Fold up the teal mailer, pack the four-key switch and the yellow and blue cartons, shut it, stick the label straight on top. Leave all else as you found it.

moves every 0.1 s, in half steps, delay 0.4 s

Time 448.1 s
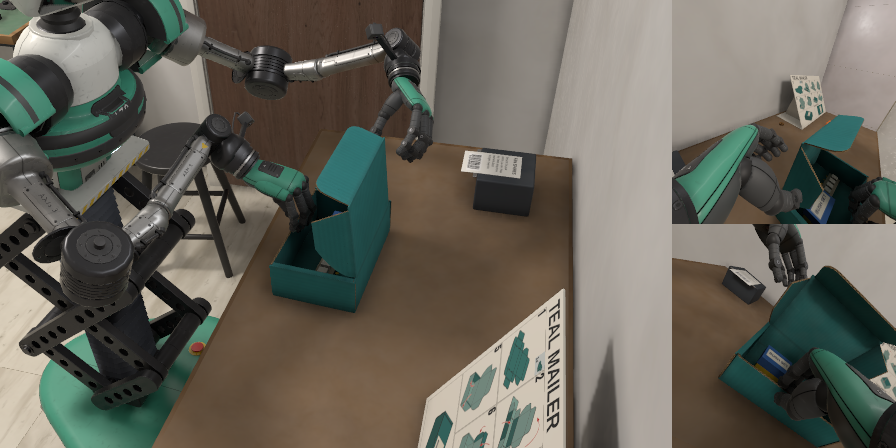C539 R479700498523597493594476474000t515540624i521552626m503553625r488551621l472551609e412664429 L520671515452564440432516572057t515489624i521417625m504417625r487417622l473415609e459676597

L489500487496492496500t500495500i500505500m500505500r500505500l500504500
L478500476493486492500
L472500472491484491500t500495500i500505500r500505500l500504500
L472500476491486491500t500498500i500501500m499500500r500505500l500505500
L467504490487494487500t500495500i500503500m500501500
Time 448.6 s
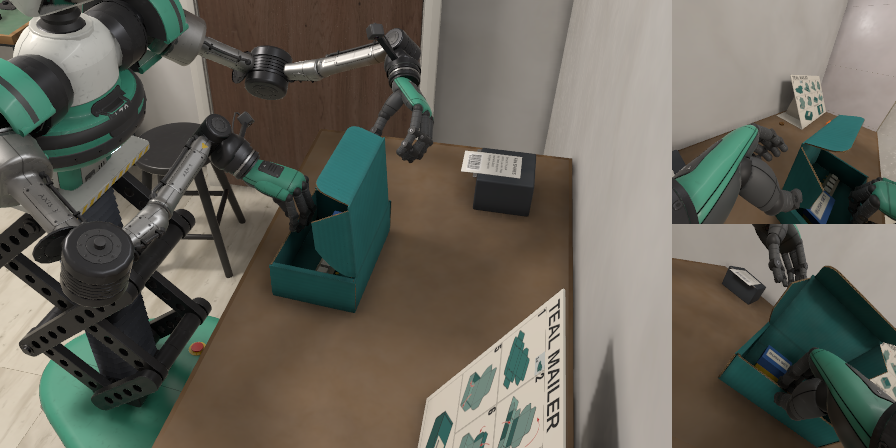C539 R479700498523597493594476474000t515540624i521552626m503553625r488551621l472551609e412664429 L520671515452563439432517571057t515489624i521417625m504417625r487417622l473415609e458677598

L460510505483504481500t500495500
L457514513480508479500i500503500r500503500l500503500
L459516513481510481500t501495499i500504500m500502500r500503500l500503500
L461520511481510481500m500503500r500504500l500503500
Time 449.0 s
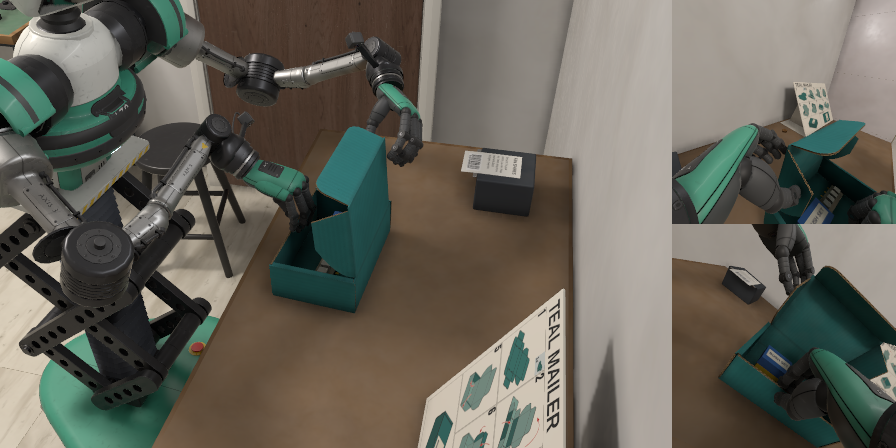C539 R479700498523597493594476474000t515540624i521552626m503553625r488551621l472551609e412664429 L515671509463562431426526563047t515484624i521422625m504421625r487423622l473421610e451684601

L465522511483508481500l500502500
L474520506489506489500t500498500i500507499
hold
hold
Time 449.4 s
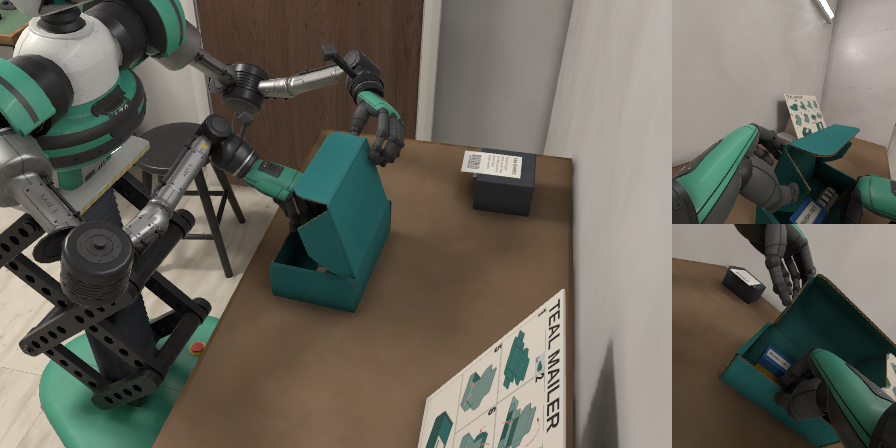C539 R479700498523597493594476474000t515540624i521552626m503552625r488551621l472550609e412664429 L507674512469557424435545561041t515479624i521422626m504423625r487427622l473425610e441692604

Rl499500500 L496508496
Rt502530485i498482492m501495498 L498506496504502504500
Rt501523490i498486494m501498499r500498499 L513498491513502511500
Rt500518493i499489496m501499500 L531488488519502519500t501500500
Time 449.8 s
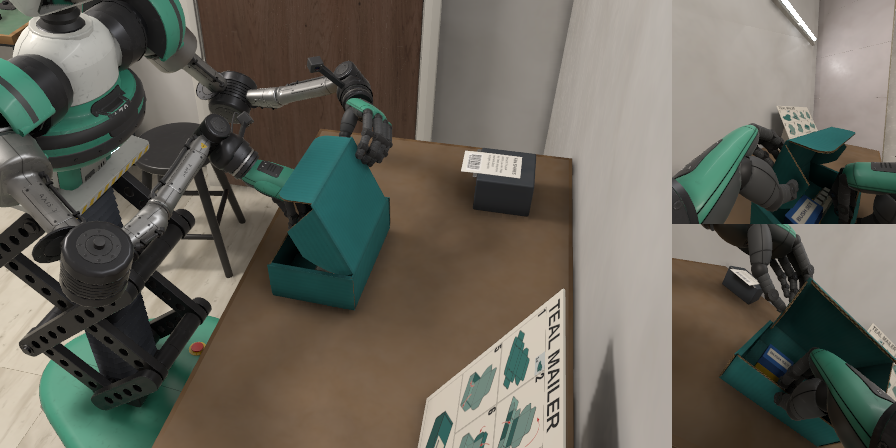C539 R479700499523597493594476474000t515540624i521552626m503552625r488551621l472550609e412664429 L503675513471554421440555558041t515477624i521419625m504423625r487429622l473427610e437695604

Rt500514494i500490496r500499499 L539482491517504517500t500502500i500504500m500499500r500498500l500498500
Rt500510497i500493498m500499500 L540482495511508511500t500507500i500498500m500496500r500493500l500494500
R498500502500502500500t500504499i499497499m500499500r500499500 L536486499500512500500t500509500i500495500m500495500r500490500l500491500
R496500502t500501500i499500500m500500499r500501500l500501500 L532492504489516491500i500495500
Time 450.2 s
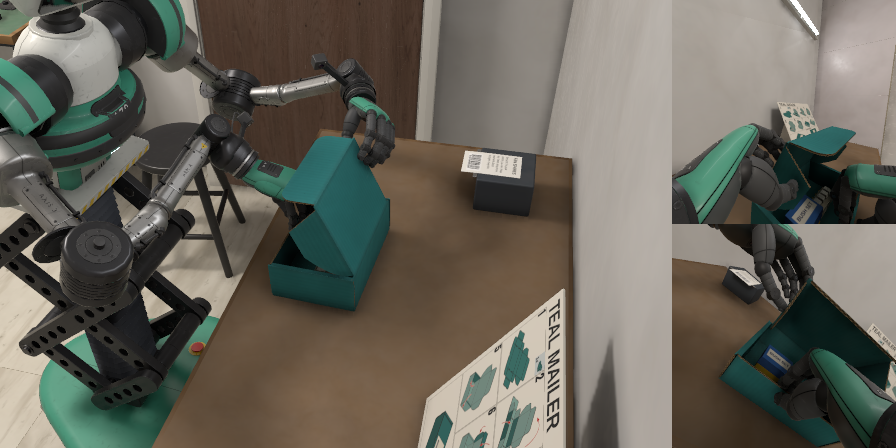C539 R479700499523597493594476474000t515540624i520552626m504553625r487552621l471551609e412664429 L506674512467557425437546563038t515477624i521424625m504425625r487429622l473427610e442691604

R496500502500504500500t500499500i499501500m500501500r500501500 L529496506483520485500
R496500504t500499499i499503500m500502499r500502500l499502500 L524496504483520483500i500499500
R496498504500504500500t500498500i499505501m500503500r500502500l500502500 L516496503489512489500
R494494502t500499500i500501500m500501500l500502500 L506498502496504496500
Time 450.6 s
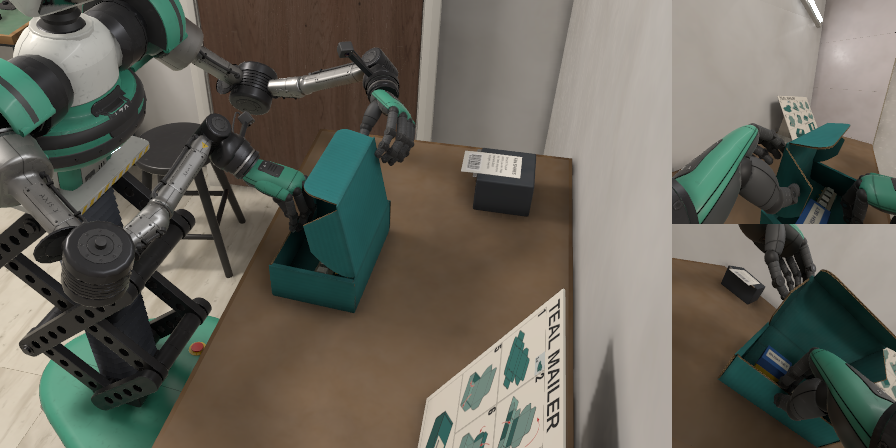C539 R479700499523597493593476473000t515538625i520553626m504554626r487552622l471551609e413664429 L514672512459557428442545568050t515485624i521420625m504420625r487420622l473418610e451686598

R490470497t500494500i500510500m500506500r500508500l500512500
R485448487502500500500t500488500i501511499m500512500r500511500l500514500
R481444467508496499500t500484500i501515499m500518499r500516500l500516500e473474460
R480454445514492499500t500482500i501516499m500517500r500517500l501515501e441472434
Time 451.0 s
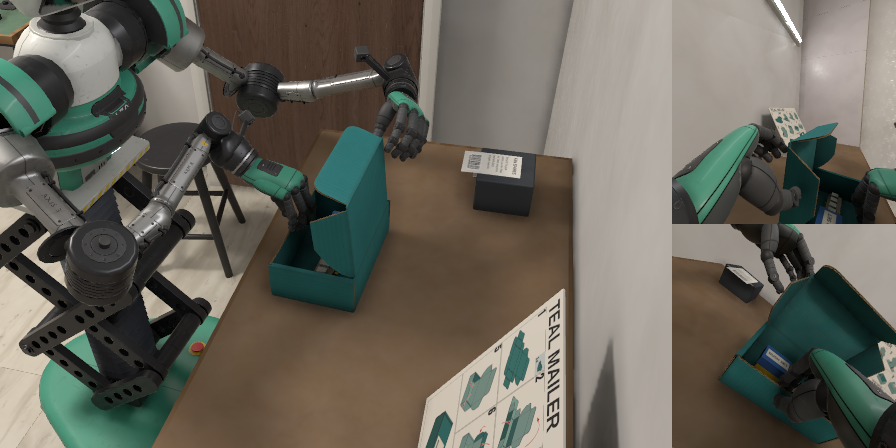C539 R478699499523597492593476471006t514537624i519558627m504557625r487555622l471553609e413665430 L517671512457554428453555569052t515486624i521419625m504420625r487419622l473418610e454684592

R476468418522488498500t500481500i501517499m500516500r500519500l499518500e397472412
R474478398528484498500t501488500m500511500r500513500l501512500e356468405 L498500498
R474482392530482498500r500508500l502507499e337456416
R476480394530482498500l502504500e337442440
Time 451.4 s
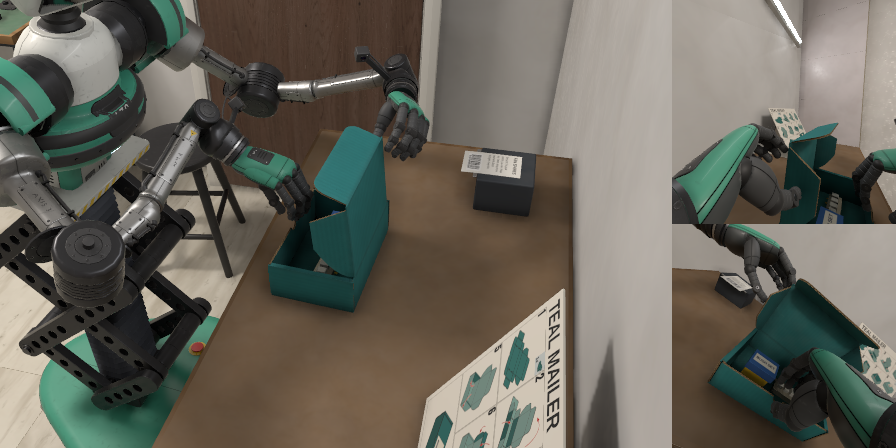C539 R475689493524597498593477472037t514521624i520572626m504574625r487571622l471572610e407660422 L517671513457554427453555569052t515486624i521419625m504420625r487419622l473418610e454684592

R482482399530482500500
R490482402532482500500
R501482408532482500500
R509480413532482500500
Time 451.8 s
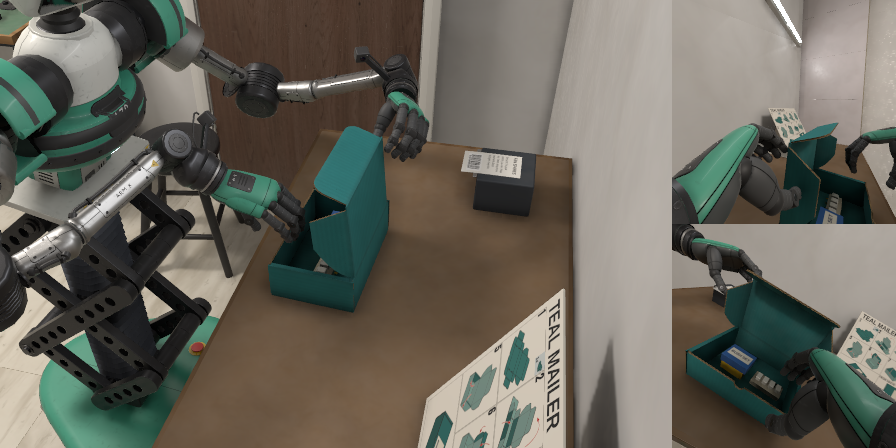C539 R469684472524595521596480480060t515509624i521584625m504585625r487585622l473585609e375651405 L517671512457554427452555569052t515486624i521419625m504420625r487419622l473418610e454684592

R518480420532482500500
R525480428530482498500t500502500i500498500m500498500r500498500l500499500
R530482446528480496500t500505500i500497500m500499500
R535484463525478492500t500501500i500498500m500498500
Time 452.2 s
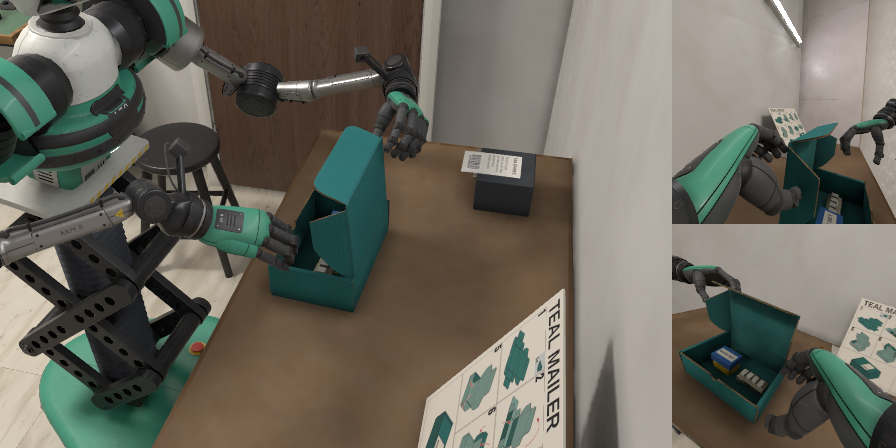C539 R468680454520587544598483490060t515509624i521585625m504585625r487585622l473587610e356642403 L517671513457554427452555569052t515486624i521419625m504420625r487419622l473418610e454684592

R541486481523476486500m500499500
R548488496519476481500
R553490512516476479500
R558490520514478477500e573540516
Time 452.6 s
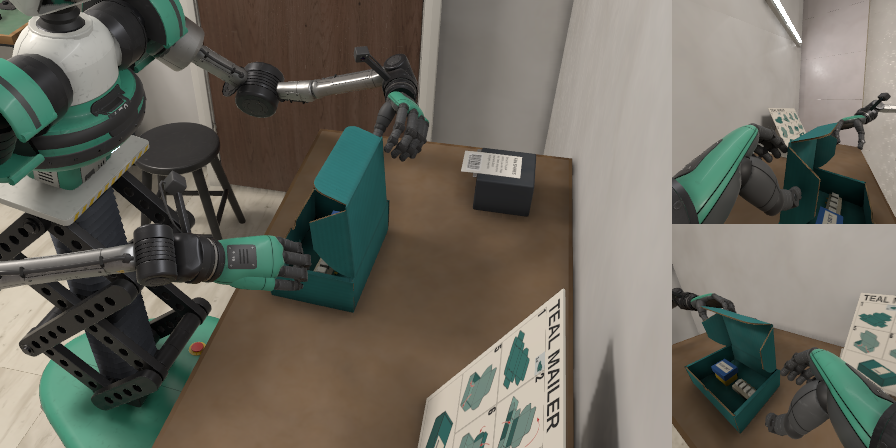C539 R474675442514576564598481500056t516512624i521582625m504583625r487583622l473585610e360645403 L517671512457554427452555569052t515486624i521419625m504420625r487419622l473418610e454684592

R560492521514478475500e578538524
R558490522514478475500r500499500l499499500e581540532
R552490526512480477500t500505500i500497500m500499500l499498500e577540538
R545494533511484481500t500502500i500499500l500500499e569538539
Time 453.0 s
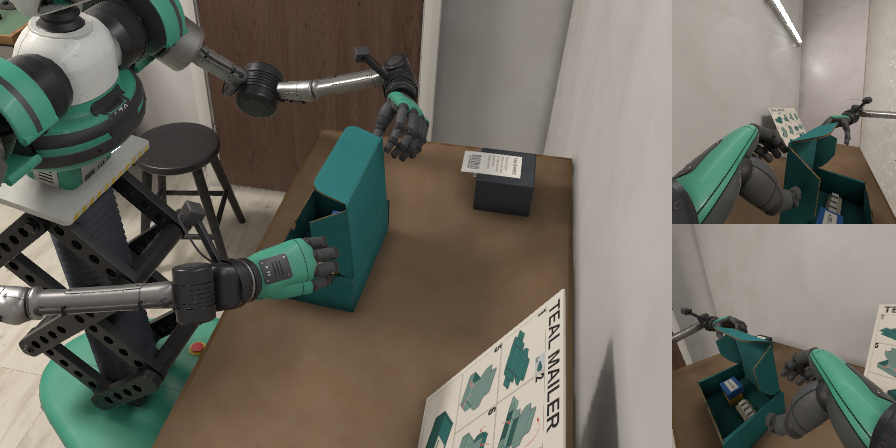C539 R485672443513565575593465514057t515511624i521582625m504583625r487583622l473586610e375654405 L517671512457554428452555569052t515486624i521419625m504420625r487419622l473418610e454684592

R531496540507488487500t500504500i500498500m500499500l500499500
R517500543504494494500t500499500i500501500m500499500
R508498527
R501500510
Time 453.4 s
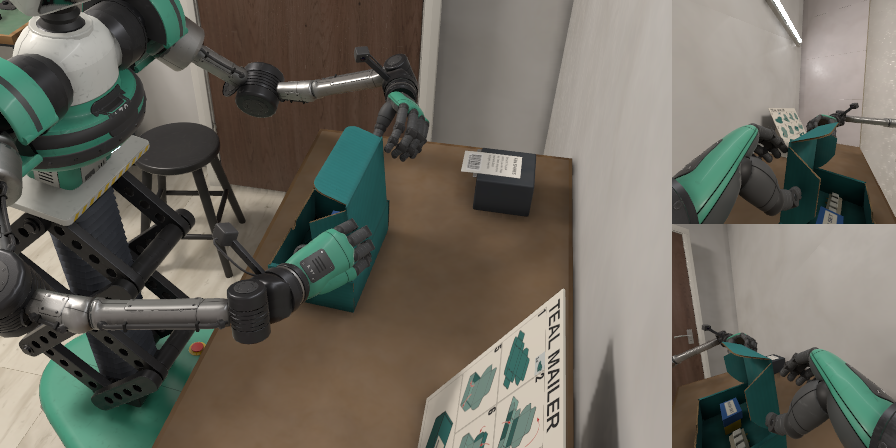C539 R497670448511555583582449524053t515513624i521581625m504582625r487582622l472584609e391662413 L517671512457554428452555569052t515486624i521419625m504420625r487419622l473418610e454684592

R498498502500500500500
hold
R500500502500502498500t500503500i500497500m500497500r500497500l500499500 L500500500500498500500t500497500i500503500m500502500r500503500l500501500
R499500508500510496500i500499500m500499500r500495500l500496500 L494500494498486498500i500502500m500501500l500503500
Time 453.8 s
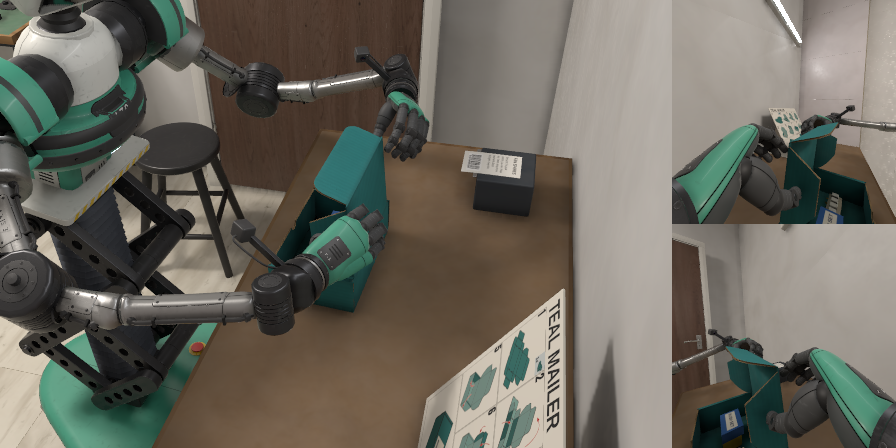C539 R499670454510554584580446525053t515513624i521581625m504581625r487582622l472583610e394664416 L517671513457554427453555569052t515486624i521419625m504420625r487419622l473418610e454684592

R497500516502522494500t500506500i500497500m500499500 L487500489496474494500t500494500i500503500m500501500
R494498521501528490500t499500500i500499500 L483500485494468494500t500500501i500500501
R492500523503524488500t500504500i500497500m500498500r500497500l500497500 L481500487491470493500t500496500i500502500m500501500r500503500l499503500
R483506519505508484500t501505499i500497500m500497500 L476504496485488489500t500496500i500503500m500502500
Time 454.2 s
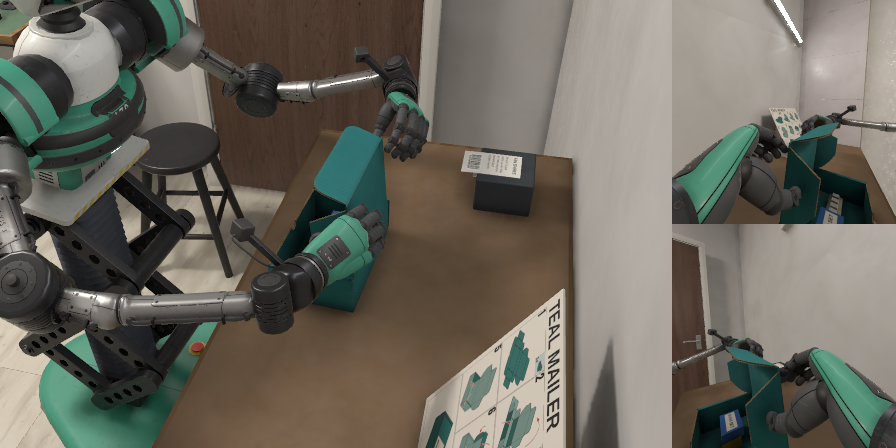C539 R500671455513554583580445523050t515515625i521580625m504580625r487580622l473582610e393665415 L517672512460554426450555567049t515484624i521421625m504421625r487421622l473419610e452686593

R475512514504490478500t501505500r500497500l500497500e484550523 L472510504481506483500r500503500l500503500
R471516510506482473500t501504500i500497500m500497500r500496500l500496500e495560537 L471516508481516481500t501496500i500503500m500502500r500504500l500504500
R471518510508480473500t501504500i500497500r500496500l500496500e503558542 L471520510481520481500t501496500i500503500m500502500r500504500
R473518510508478473500i500496500m500497500r500496500l500496500e511550543 L471520510481524483500t500496500i500504500m500502500l500503500
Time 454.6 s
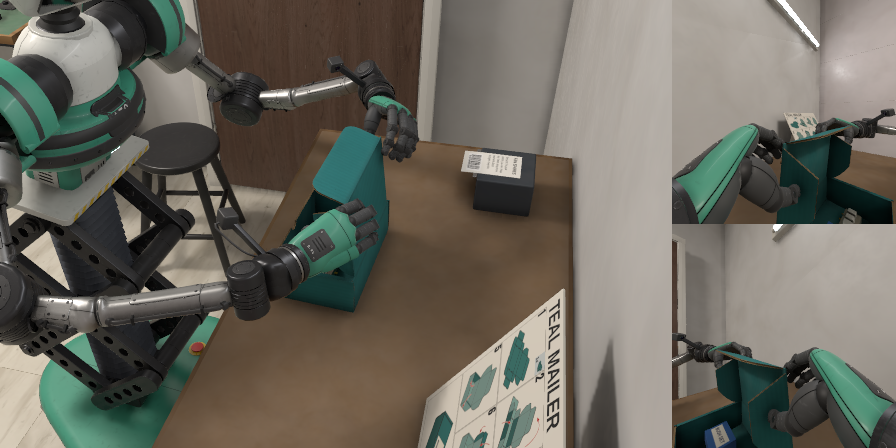C539 R498671459530550581577438510045t514518624i521577625m504578625r487576622l473578610e384669414 L514672510478550416443563553044t514481624i521423625m504422625r487424622l472422610e442694597

R475522508508476475500t501504500r500497500l500497500e519544545 L475522508481524485500m500502500r500503500l500502500
R477522508508474477500t501505500i500497500m500498500r500497500e529530540 L479522508481526487500t500496499i500505499m500502500l500502500
R481522508507474481500t500505499i500496499m500498499l500498500e533520536 L480522506483526489500m500502500r500502500l500502500
R488514507505482490500t500503499m500498500r500498500l500497500 L488512503489516493500i500505499m500502500r500502500l500502500
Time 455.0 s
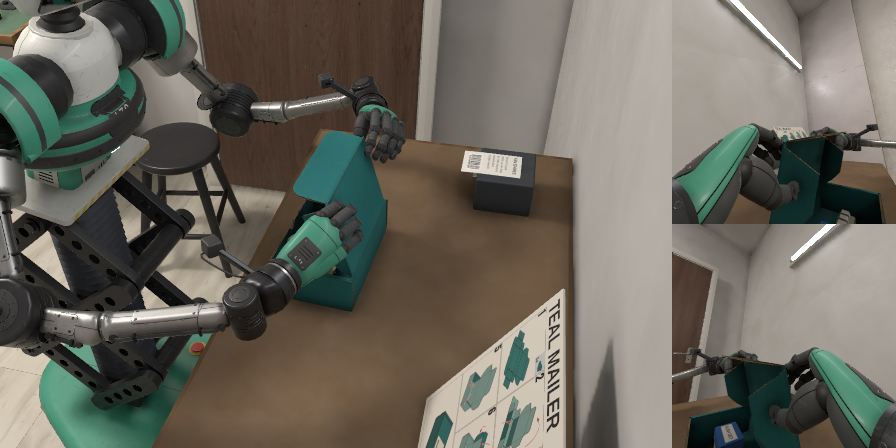C539 R492674461527541587562423517039t515521624i521575625m504575625r487572622l473573610e384681422 L507675511473541413459577550039t515478624i521424626m504424625r487428622l472426610e438697593

Rt500501499m500498500r500498500 Lt500498500
Ri500497500
Rt500500501i500498500 L498500500t500499500i500503500
R498500500 Ll500501500
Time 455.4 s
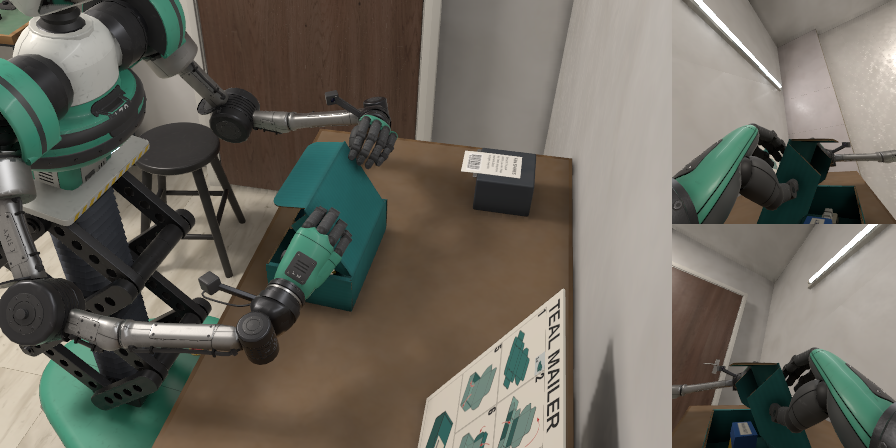C539 R488678462519534592548415522034t515524624i521574625m504573625r487569622l473571610e389686429 L503679513462534414473585545035t515476624i521425625m504427625r487431622l473428610e439697588

Lt500500501i500502500
Rt500500499 Lt500501500
Rt500499499m500501500
Ri500499500 Li500501500
Lt500501500
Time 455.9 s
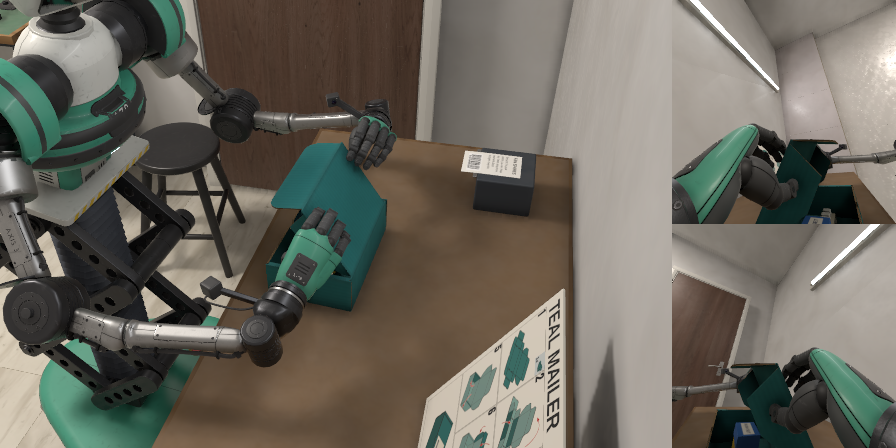C539 R487678463518534592548415522034t515523625i521573625m504571625r487567622l473569610e389686429 L503679513462534414473585545035t515476624i521426625m504427625r487432622l473429610e439697588

hold
hold
R490508503502492498500t500504500i500497500m500499500 L490510501498510498500t500497500i500503500
R480516506502484494500 L480518502496518498500
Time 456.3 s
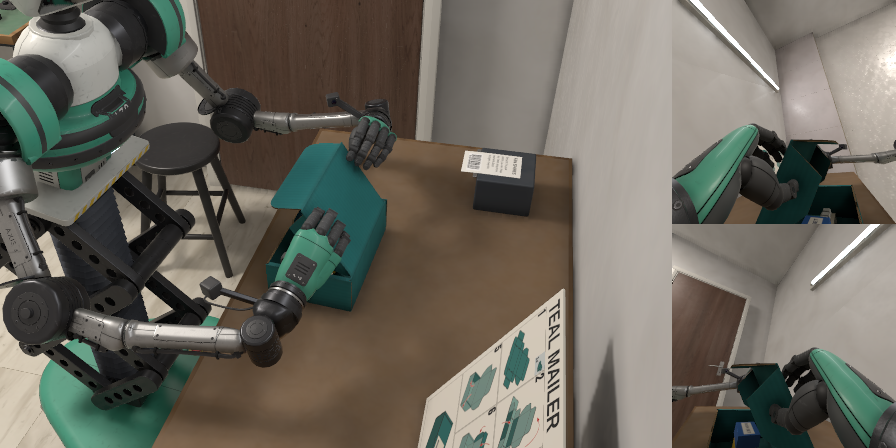C539 R487678463518534592548415522036t515522624i521573625m504572625r487567622l473569610e389686429 L503679513462534414473585545035t515477624i521426625m504427625r487432622l473430610e439697588

R479520508502480494500 L478522502494520498500m500501500r500501500
R479522508504478496500t500503500i500497499m500499500 L478522502494520496500t500498500i500504499l500501500
R479522508504478496500i500496499r500499500l500499500 L480524504496520498500i500504499m500502500r500502500
R482522505502480496500m500499500 L484522503496520498500t500498500l500502500
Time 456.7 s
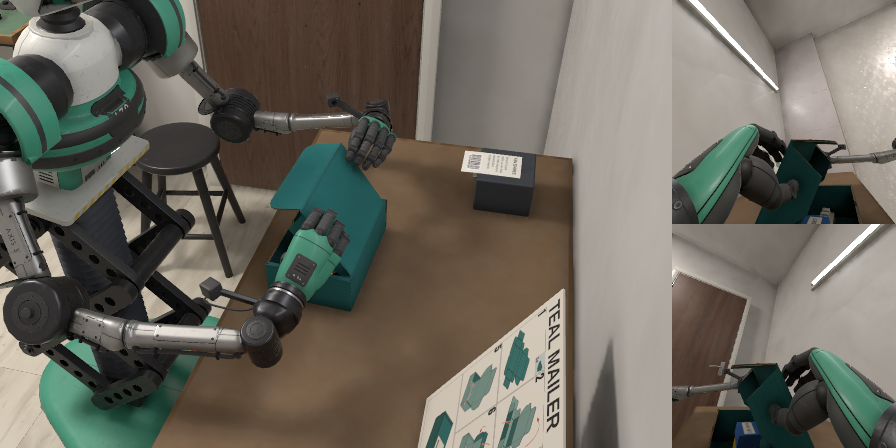C539 R486679463514533593546414523034t515523624i521573625m504572625r487567622l473569610e390686429 L502680513458533416476586546035t515476624i521426626m504427625r487432622l473430610e440697587

R490514505502488498500 L490514503
Rt501501500i500498500r500499500l500499500 Lt501498500i499504500
Rt501500500i500499500 Lt501499500r500501500
Lt501500500i500503500
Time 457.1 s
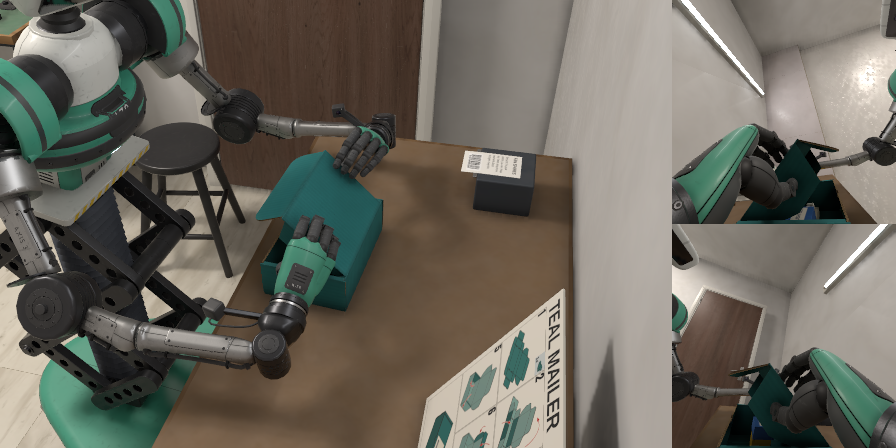C539 R481684464501531595539412528031t514525624i521571625m504571625r487567622l473569610e395686432 L497685514447531421484588545032t515474624i521427625m504429625r487433622l473431610e443695584

R500498498t500499500 Lt501501500
R501486488
R500474478 Li500502499
R500468476496502502500t500501500 Lt500501500
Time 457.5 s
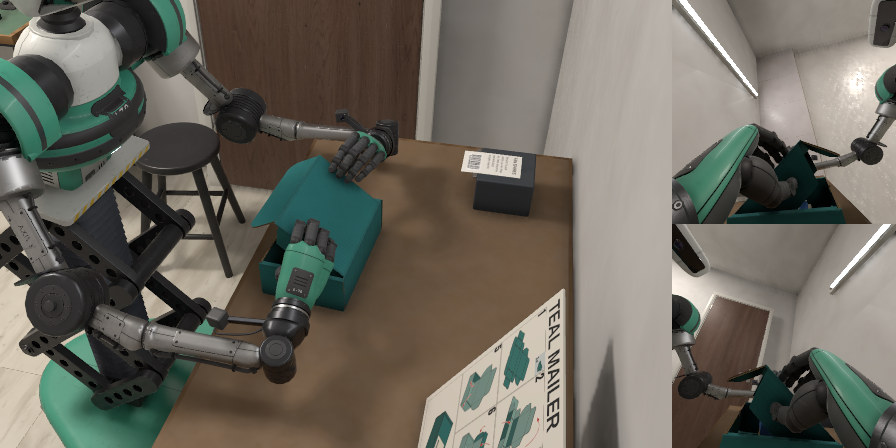C539 R480685465498530595537412529030t515525624i521571625m504570625r487565622l473568610e396685433 L496686514444530423486588545030t515474624i521428626m504429625r487434622l473432610e443695584

R499472482494506506500i500501500m500501500r500501500l500501500e487498489 Li500502500
R497476490489512513500t500494500i500506500m500506500r500510500l500510500e471504484 L498500500
R494482498485516517500t500488500i500512500m500511500r500514500l501513500
R492484505482518521500t500483500i500516500m500516500r500519500l500519499
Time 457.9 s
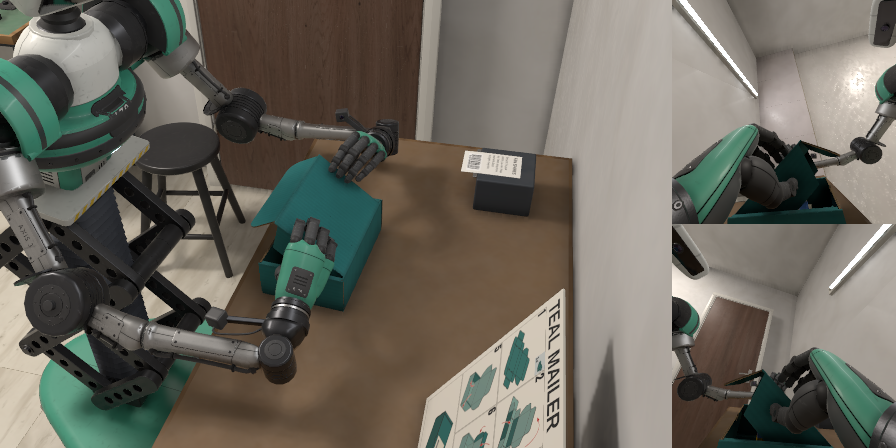C539 R480682462498530595538412529031t515524624i521570625m504570625r487565622l473568610e396684431 L496686514444530423486588545031t515475624i521428625m504429625r487434622l473432610e443695584

R493486509480520522500t500482500i500518500m500517500r500515501l500518498
R493486511480522522500t500482500i500515500m500517500r500517500l499516496
R493486509482522521500i500510500m500510500r500513499
R493486509482522523500m500505500
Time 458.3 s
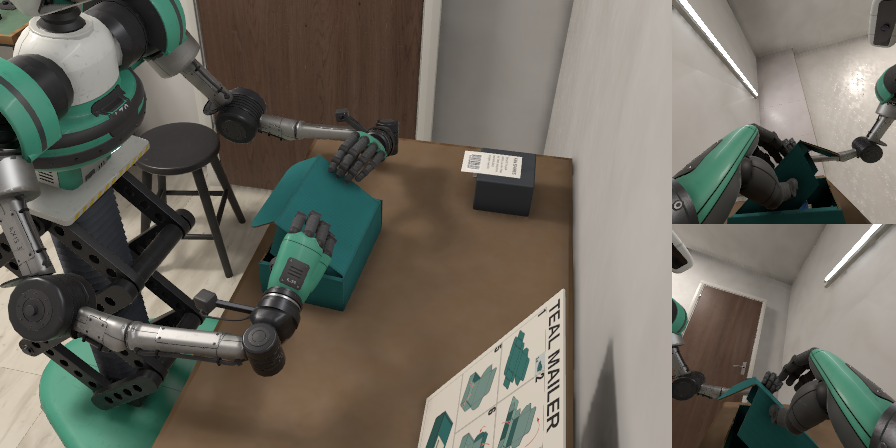C539 R480677460503539592549419533047t515517624i521578625m504578625r487576622l473578610e388684426 L496686514444530423486588545032t515475624i521427626m504429625r487434622l473432610e443695584

R495486510480522524500
R495486510480522522500
R495486510480520522500
R495486510480520522500e481444465
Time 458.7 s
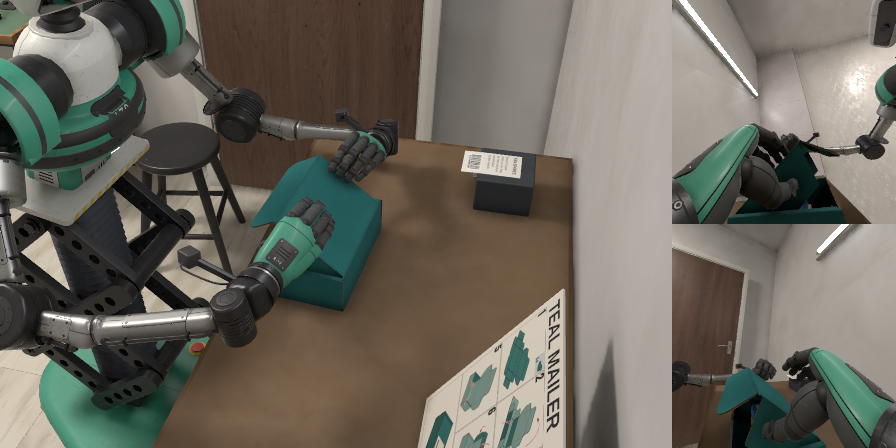C539 R479675462509553584567434534084t515497624i521596625m504596625r487596622l472597606e378680419 L496686514444530423486588545032t515475624i521427626m504429625r487434622l473432610e443695584

R495484510480522522500
R495484508480522524500
R495486510480522524500
R495486510480520522500
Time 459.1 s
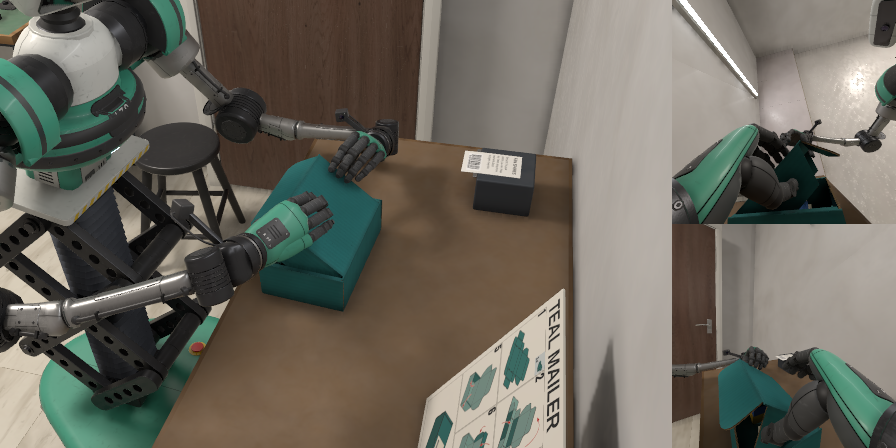C539 R478673464511567573582452531086t515496624i521597625m504597625r487598621l472597606e372670411 L496686514444530423486588545032t515475624i521427626m504429625r487434622l473432610e443695584

R495486510480520522500
R497484510480522524500
R499486512480522524500
R497486512480520524500
